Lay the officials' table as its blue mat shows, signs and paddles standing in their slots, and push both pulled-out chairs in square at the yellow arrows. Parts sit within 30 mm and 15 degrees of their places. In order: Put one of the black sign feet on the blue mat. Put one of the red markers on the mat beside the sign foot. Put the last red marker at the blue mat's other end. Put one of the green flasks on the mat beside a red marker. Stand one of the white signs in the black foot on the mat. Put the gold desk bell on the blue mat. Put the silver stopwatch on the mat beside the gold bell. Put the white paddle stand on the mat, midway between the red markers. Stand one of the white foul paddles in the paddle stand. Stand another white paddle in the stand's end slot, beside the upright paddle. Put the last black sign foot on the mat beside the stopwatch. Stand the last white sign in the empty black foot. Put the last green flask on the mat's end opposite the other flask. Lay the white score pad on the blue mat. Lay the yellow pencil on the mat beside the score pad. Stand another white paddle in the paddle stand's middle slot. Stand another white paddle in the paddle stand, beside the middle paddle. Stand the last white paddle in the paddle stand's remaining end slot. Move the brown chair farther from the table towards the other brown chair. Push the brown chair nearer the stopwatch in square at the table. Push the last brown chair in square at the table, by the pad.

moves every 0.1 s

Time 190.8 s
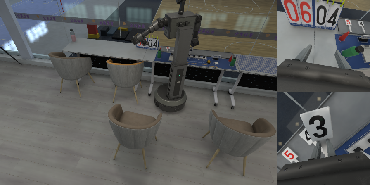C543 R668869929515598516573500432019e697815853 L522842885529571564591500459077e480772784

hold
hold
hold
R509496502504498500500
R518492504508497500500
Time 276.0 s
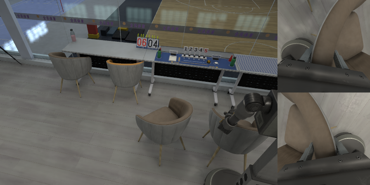C543 R818889510504599516545513412062e842810436 L728889532504599516581488557063e674815469

L501494499 B519500514
B530501523
L498498503 B540501533
R495495510 B549502539
R494495511502497501500 B556503543
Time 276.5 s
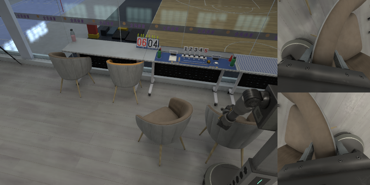C543 R814888534503599516552512415062e843810459 L723888549502599517576487564062e675815480

R495494507 L495499502 B562503546
B566504547
L498496498 B569504549
B570504549
B570504547
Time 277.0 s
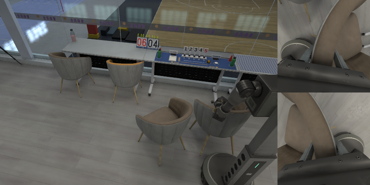C543 R799888580500599516566512426062e840810510 L706888579500599517564487576062e671815502

L496495498 B568504546
B564503542
B559503538
B553503534
L499495497 B544502529
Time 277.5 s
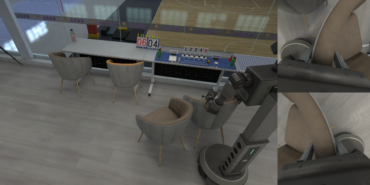C543 R780888615497599515576512436062e830810556 L689888600498599516552487584062e664815521

B535502521
B525501515
R499493498 L501495496 B515501508
L502494496 B508501501
B510501492
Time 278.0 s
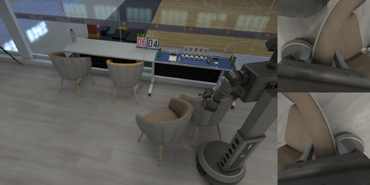C543 R772888628496599515579512440062e825810572 L682888609497599516547487587062e661815529

B521501481
B535500468
R503496503 L503497509 B547499454
B557498445
B563497440
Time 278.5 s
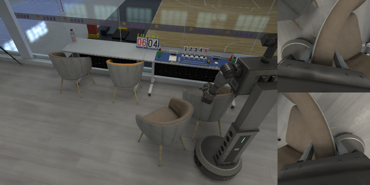C543 R784887647498599517571513431062e829810583 L691887638499599516557487581062e661815556

B565496438
L503495500 B565496438
B561496442
B555496449
B546497458
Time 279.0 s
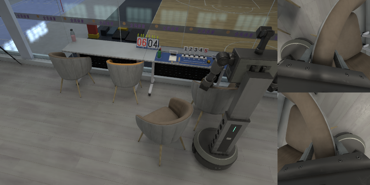C543 R805888666501599517557514419062e839810596 L713888675502599517571487569062e669815605

B535498470
B521498482
L499493495
R497492494
hold
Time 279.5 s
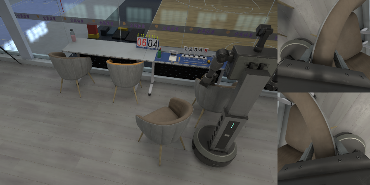C543 R813888671502599517551514415062e843810599 L722888687503599517576487563062e673815620

L499492497
hold
hold
hold
R499493497500500500500 L499495497 B500500500
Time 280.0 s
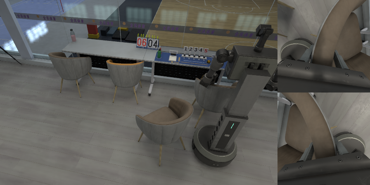C543 R813888671502599516551513415062e842810599 L721888687503599517576487563062e673815620

B505500500
R499492498 L499494498 B516500501
B530500503
B543500506
B553501508
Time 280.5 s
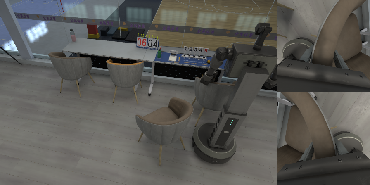C543 R814886680502599515551511415062e843810610 L723886695502599515576489564062e677815630

B560501508
B563501507
B562501506
B558501506
L499496497501500500500 B548501504
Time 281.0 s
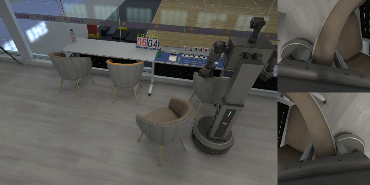C543 R818887717502599516553513416062e849810643 L727888731503599516575487565062e680815659

B537501502
B524501501
hold
L499496497
hold
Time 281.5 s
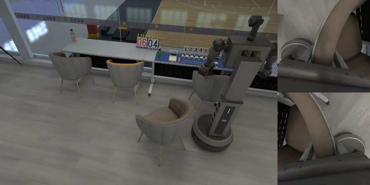C543 R819888726501599517554513417062e851810655 L727888738502598517574487566062e681815670

hold
hold
R500492498500500500500
hold
hold
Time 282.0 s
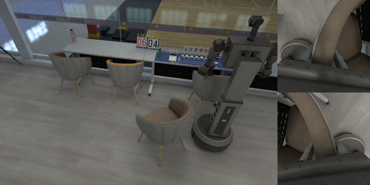C543 R819888726502599517554513417062e851810654 L727888738502598517574487566062e681815670

hold
hold
R498499505501501500500 L498500508501501500500 B500500500
R496504512503502500500 L497505518503502500500
R495510520504503500500 L496512530504503499500
